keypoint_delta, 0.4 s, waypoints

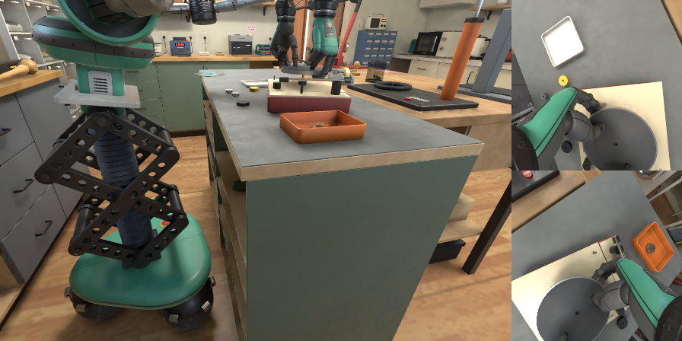R 182 86 838, -27 80 54, 34 60 -72, 20, tips 15 38 123, 24 73 126, 6 73 126, -10 43 56, -22 42 51. L 130 89 945, 29 77 -57, 36 -64 -68, 18, tips 15 -34 123, 24 -68 125, 6 -67 125, -10 -43 56, -22 -42 51. Base. Camera 1057, 1 47 88, 100 -1 0

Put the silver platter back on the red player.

R499507501506510489496492510t501511497i499490498m501491497r500500500l501499500 L500507499494510510505490490t503491497i499509497m500510496r500500500l501501501 B500500500
